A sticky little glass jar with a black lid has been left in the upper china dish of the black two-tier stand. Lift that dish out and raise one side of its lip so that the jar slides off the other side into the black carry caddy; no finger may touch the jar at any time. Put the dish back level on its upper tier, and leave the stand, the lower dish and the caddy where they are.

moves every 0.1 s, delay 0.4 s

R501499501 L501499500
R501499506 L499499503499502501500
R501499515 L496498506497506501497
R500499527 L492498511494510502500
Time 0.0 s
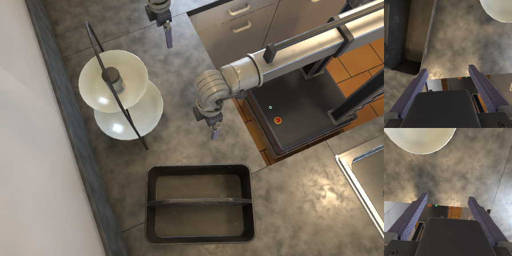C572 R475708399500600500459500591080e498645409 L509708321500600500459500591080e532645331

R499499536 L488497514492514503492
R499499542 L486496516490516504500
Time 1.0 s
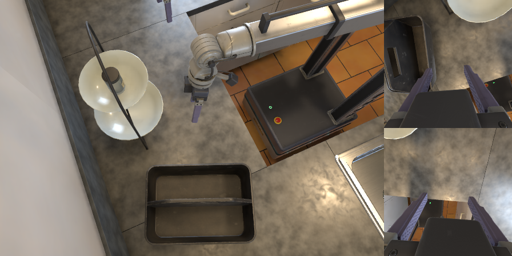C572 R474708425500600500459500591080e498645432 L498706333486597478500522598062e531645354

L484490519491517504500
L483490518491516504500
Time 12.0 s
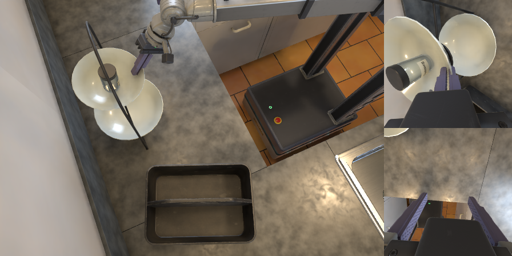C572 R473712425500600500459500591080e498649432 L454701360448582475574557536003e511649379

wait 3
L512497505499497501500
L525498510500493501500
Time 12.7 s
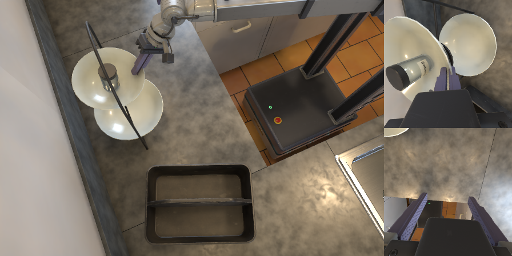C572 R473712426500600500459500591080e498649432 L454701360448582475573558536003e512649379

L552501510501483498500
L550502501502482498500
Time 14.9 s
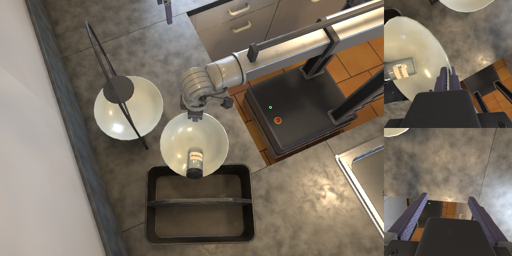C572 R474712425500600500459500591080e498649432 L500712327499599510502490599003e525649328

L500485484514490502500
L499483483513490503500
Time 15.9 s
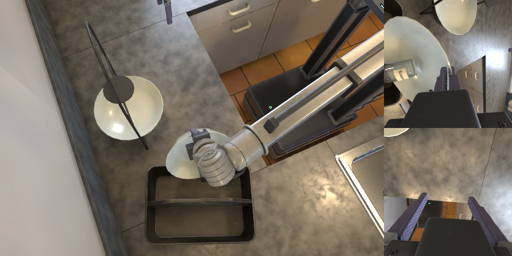C572 R474712425500600500459500591080e498649432 L499698310477578559474437573003e534649286

L498476482510491506500
L499481487507494504500
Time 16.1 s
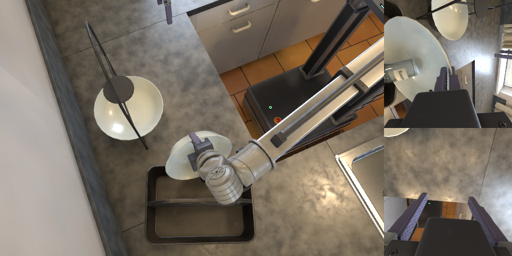C572 R474712425500600500459500591080e498649432 L498695307472572564472430566003e536649283

L500488494504497502500
hold
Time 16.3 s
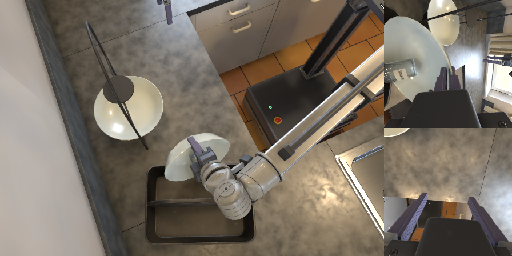C572 R474712425500600500459500591080e498649432 L497688301461561569472421554003e541649273

hold
L502497501500500499500
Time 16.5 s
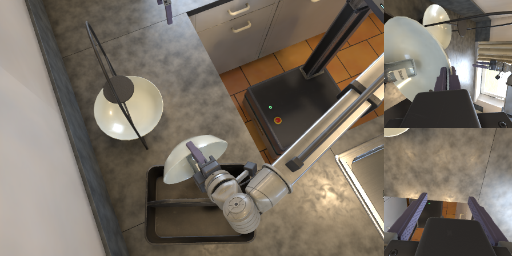C572 R474712425500600500459500591080e498649432 L496685298456556570472417548003e543649271

hold
L501497501
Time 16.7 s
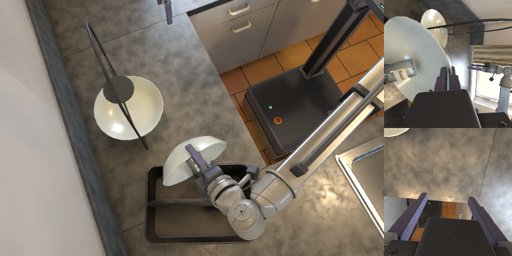C572 R474712425500600500459500591080e498649432 L496683296453552571472415544003e544649269

L501497501500500500500
R501500501 L501499501
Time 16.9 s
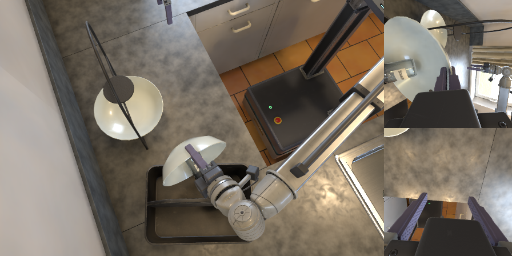C572 R474712425500600500459500591080e498649432 L496683296453552571472415544003e544649269

R501506501e500508500 L502505501e501508500
R502515501e500516500 L502514501e501516500
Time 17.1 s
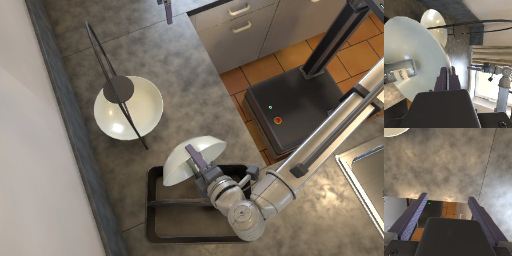C572 R474712425500600500459500591080e498649432 L496683296453552571472415544003e544649269

R502523501e501522500 L501522501e500522501
R501528501e500523500 L501526501e499523501
R501529501e500523500 L501527501e499523501
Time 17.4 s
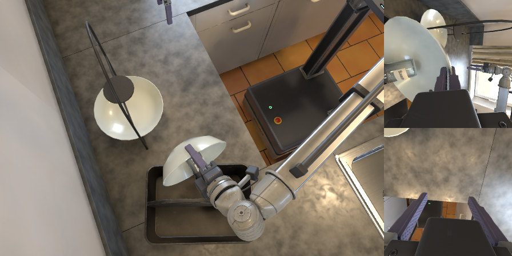C572 R474713425500600500459500591080e498650432 L496683296454552571471415544003e543650269

R501528501e500523500 L502525501e500523500
R501527501e500523500 L502522501e501523500
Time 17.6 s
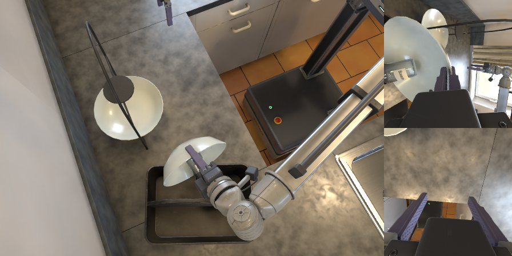C572 R474715425500600500459500591080e498653432 L496686296454552571471415544003e544653269

R501523501e500523500 L502518500e501523498
R501516501e500518500 L502511500e502518498
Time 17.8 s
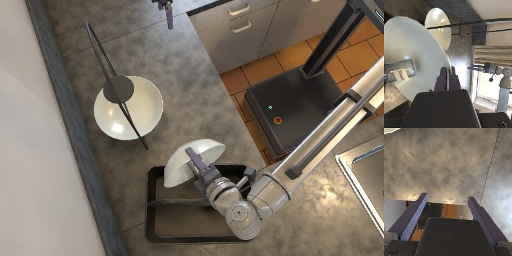C572 R474722425500600500459500591080e498660432 L496693296454554571471416545003e543660270

hold
hold
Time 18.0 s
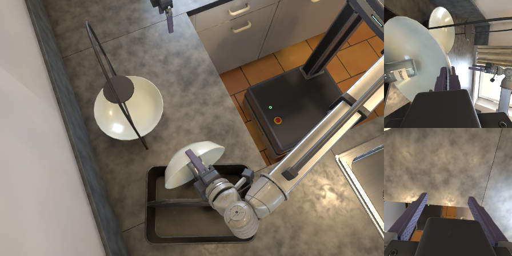C572 R474727425500600500459500591080e498665432 L496698296454554571471416545003e543665270

hold
L501497501
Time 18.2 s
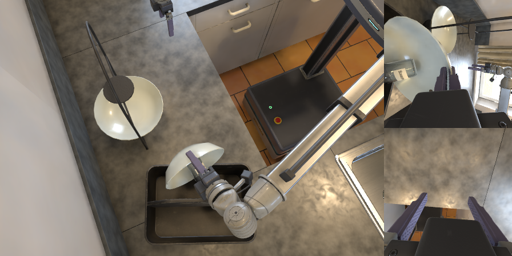C572 R474731425500600500459500591080e498668432 L496701296454553571471415545003e543668269

hold
hold
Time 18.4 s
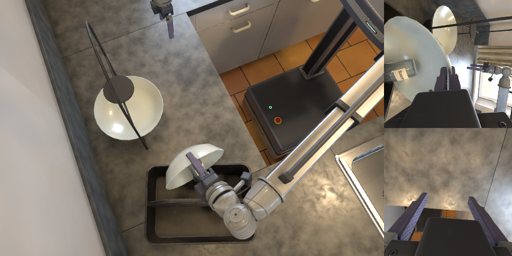C572 R473733425500600500459500591080e498670432 L496703296453552572472415544003e544670269

hold
L504492497503500502500
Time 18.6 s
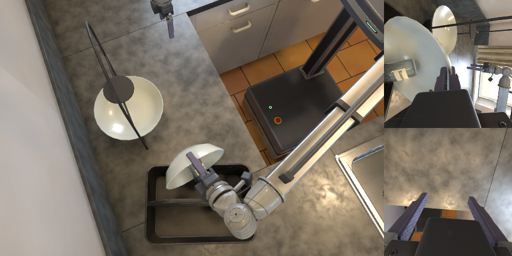C572 R474732425500600500459500591080e498670432 L496703296453552571472415544003e544670269

L507486493505500504500
L509483489506500505500
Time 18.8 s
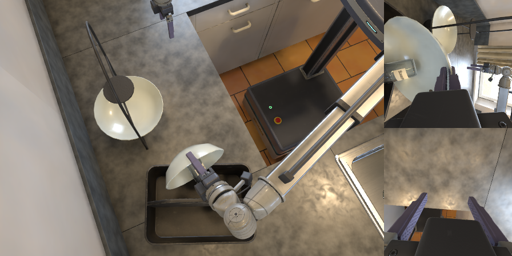C572 R474733425500600500459500591080e498670432 L496703296453552571471415544003e543670269

L508483490506500505500
L508482491507500505500
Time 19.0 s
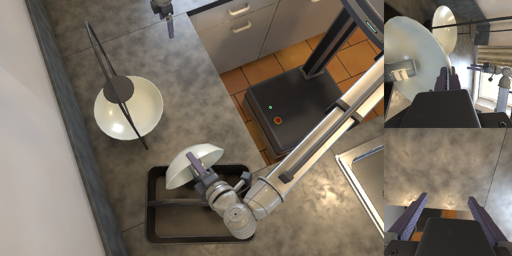C572 R474733425500600500459500591080e498670432 L496703296453552572472415544003e543670269

L507482491507500505500
L508482491506500505500
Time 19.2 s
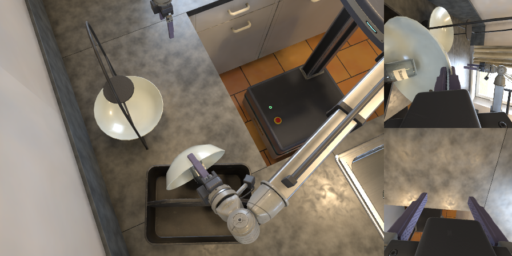C572 R474733425500600500459500591080e498670432 L498699293451546574475411539003e546670265

L508482491507501504500
L508482490507500504500
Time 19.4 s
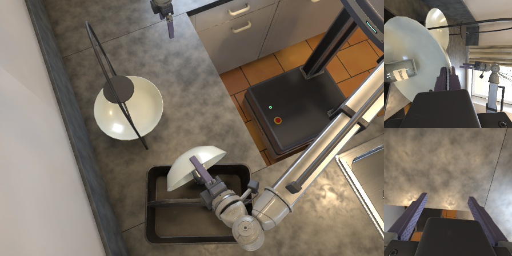C572 R474733425500600500459500591080e498670432 L499696291450541576478409535003e548670262

L508482490506500505500
L507484493505500504500
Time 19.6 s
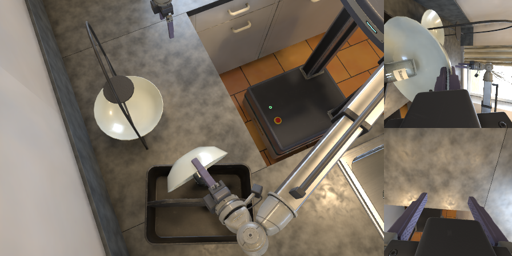C572 R474733425500600500459500591080e498670432 L500693289449536578481407531003e550670259

L505487496505500503500
L503492498
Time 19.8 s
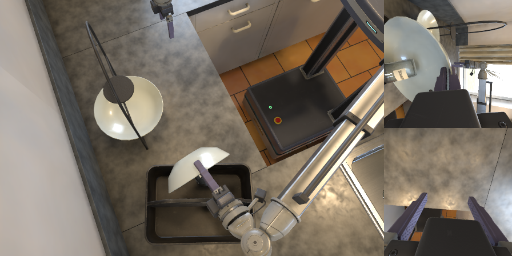C572 R474733425500600500459500591080e498670432 L502690287448531580483405527003e551670256

hold
hold
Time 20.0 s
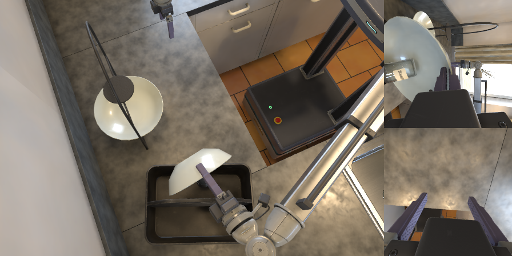C572 R474733425500600500459500591080e498670432 L503687285447527581486404523003e553670254

hold
hold
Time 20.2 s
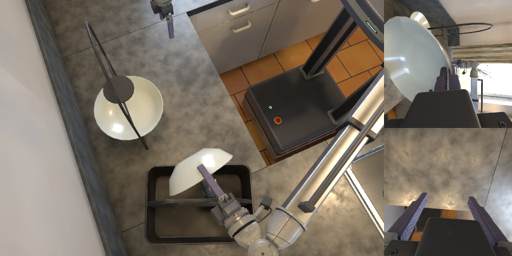C572 R474733425500600500459500591080e498670432 L503686284447525581487403521003e553670253

hold
hold
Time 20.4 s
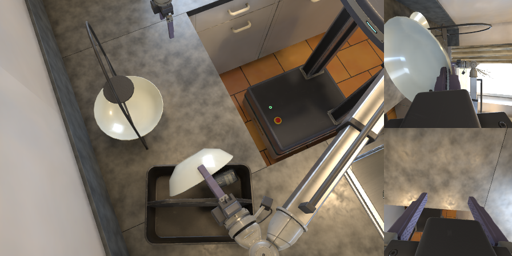C572 R474733425500600500459500591080e498670432 L503686284447525581487403521003e553670253

hold
hold
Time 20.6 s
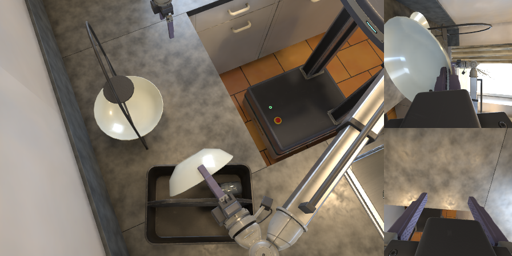C572 R474733425500600500459500591080e498670432 L503686284447525581487403521003e553670253

hold
hold
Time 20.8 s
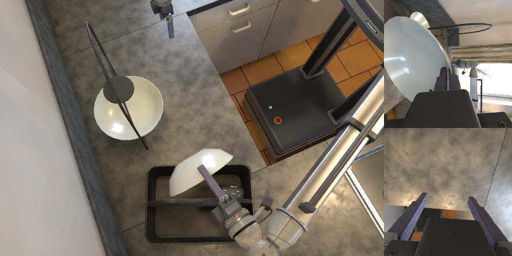C572 R474733425500600500459500591080e498670432 L503686284447525581487403521003e553670253

hold
R501496501 L501494501
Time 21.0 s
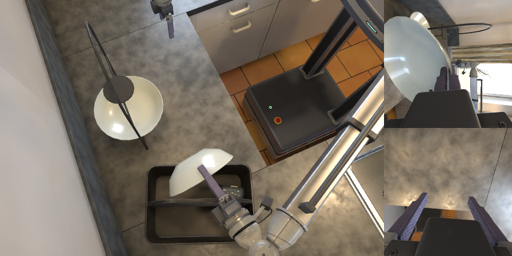C572 R474733425500600500459500591080e498670432 L503686284447525581487403521003e553670253

R501489501e501491500 L501487501e500491499
R501480501e501483500 L502478501e500483499
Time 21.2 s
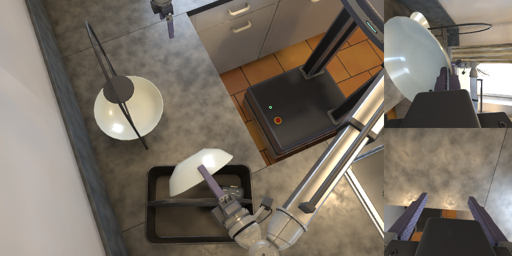C572 R474733425500600500459500591080e498670432 L503686284447525581487403521003e553670253

R502472501e501477500 L502471501e501477499
R502468501e501476500 L502467501e501476499
R501469501e500477500 L501468501e500477499
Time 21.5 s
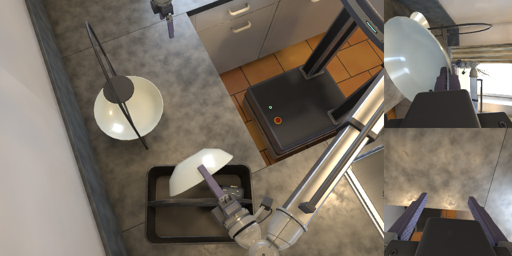C572 R474732425500600500459500591080e498668432 L503685284447525581487403521003e553668253

R501469501e500477500 L501469501e500477499
R501470501e500477500 L501472501e500477500
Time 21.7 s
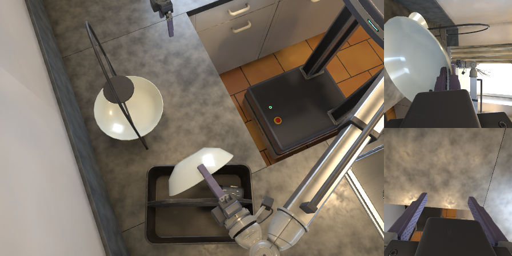C572 R474728425500600500459500591080e498663432 L503681284447525581487403521003e553663253

R501475501e500477500 L501477501e500477501
R501483501e500485500 L502485502e500485501
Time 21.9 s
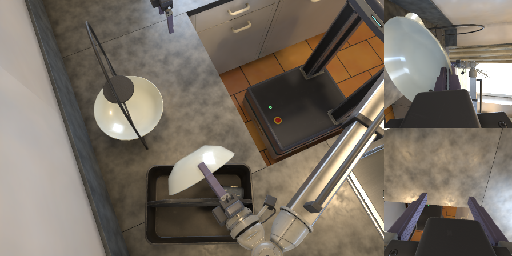C572 R474724425500600500459500591080e498661432 L504676284447524581488403520003e553661253

hold
L501498501
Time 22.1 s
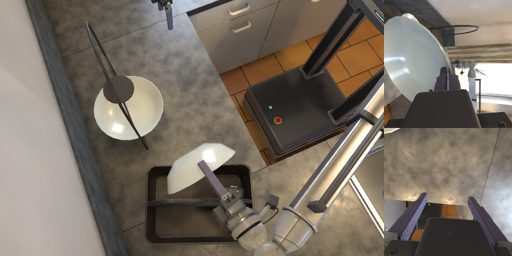C572 R474717425500600500459500591080e498653432 L503670284447523581488403520003e553653252

hold
hold
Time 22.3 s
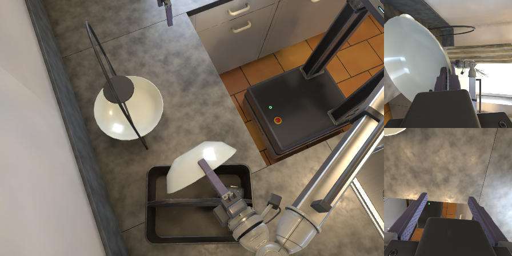C572 R474714425500600500459500591080e498651432 L503667284447524581487403521003e553651253

hold
L502504509498502499500
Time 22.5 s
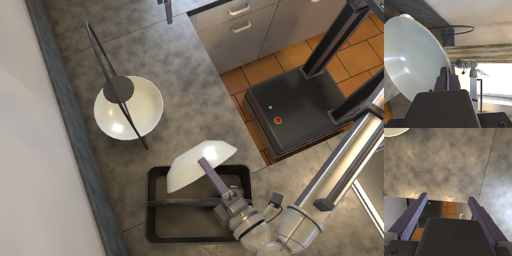C572 R474712425500600500459500591080e498649432 L504665284447525581487403521003e553649253

L501513518494505497500
L500522527490508495500
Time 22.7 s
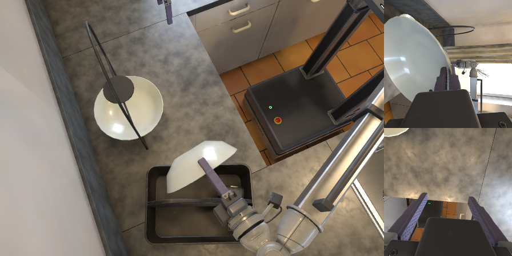C572 R474712425500600500459500591080e498649432 L503666284447525581487403521003e553649253

L500528533488510493500
L501530535486510493500
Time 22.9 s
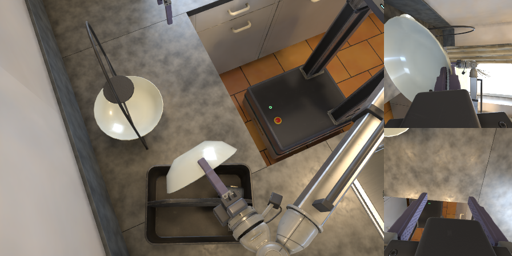C572 R474712425500600500459500591080e498649432 L503666284447525581487403522003e553649254

L501529534486511494500
L502527532486511494500
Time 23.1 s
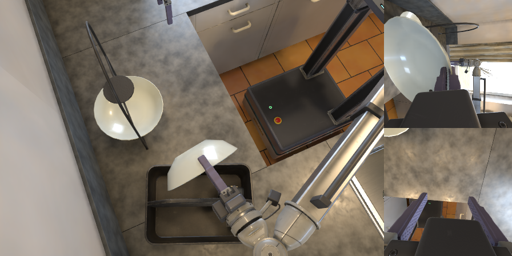C572 R474712425500600500459500591080e498649432 L503670289452532582485405528003e550649258

L501527531485511495500
L501526530485511495500
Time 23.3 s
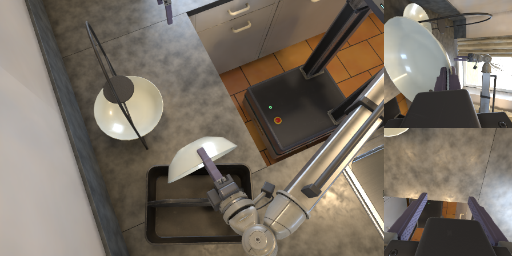C572 R474712425500600500459500591080e498649432 L503677296460543581482410538003e545649265

L502524529485511496500
L502522528485511497500
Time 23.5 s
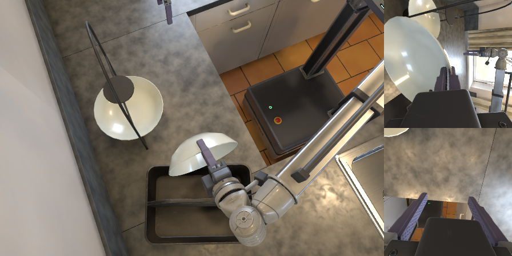C572 R474712425500600500459500591080e498649432 L503683302468553579481415549003e540649272

L501520527485511498500
L501519527485512498500
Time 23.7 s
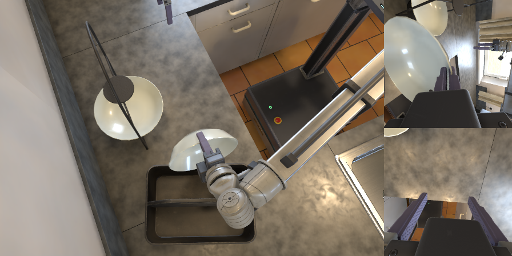C572 R474712425500600500459500591080e498649432 L503688307475560576482420557003e538649276

L501518526484512498500
L500517526484512499500
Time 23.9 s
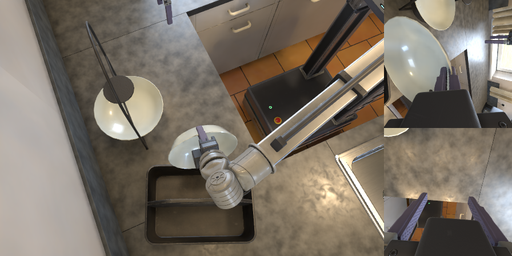C572 R474712425500600500459500591080e498649432 L503694315485571569486430570003e532649289

L499515525484511500500
L499512523485511501500
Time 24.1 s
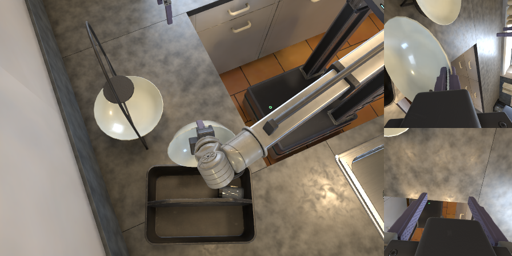C572 R474712425500600500459500591080e498649432 L503698319490577563489436576003e531649294

L498511523484512502500
L498509522484512502500
